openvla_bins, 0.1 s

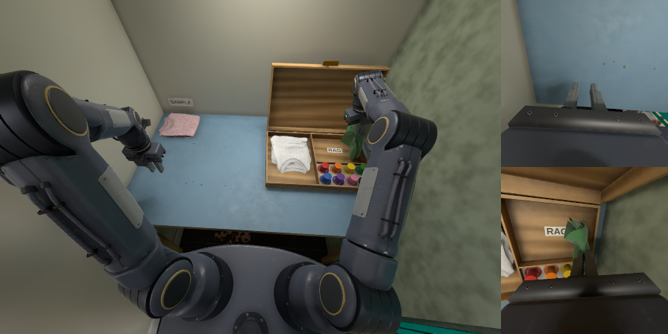R 450 -149 783, 31 56 77, 95 -27 -18, 3. L -343 6 686, 0 57 82, 100 5 -3, 22. Base. Head 5 55. Camera 708, 0 -57 -82

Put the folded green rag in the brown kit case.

129 130 131 128 130 127 4 128 128 128 128 128 128 52 128 128 128 128 128
